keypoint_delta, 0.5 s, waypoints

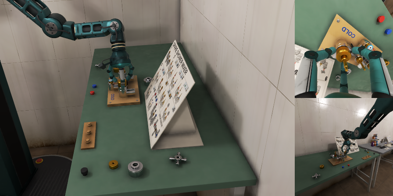R -145 597 1200, -2 99 16, -17 -16 97, 49, tips 0 -33 152, 29 16 152, -29 17 152. Base. Camera 1544, -2 50 87, 100 5 0

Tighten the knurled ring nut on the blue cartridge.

R514500513519500521421502428t500500499i500500500m500500500 B500500500
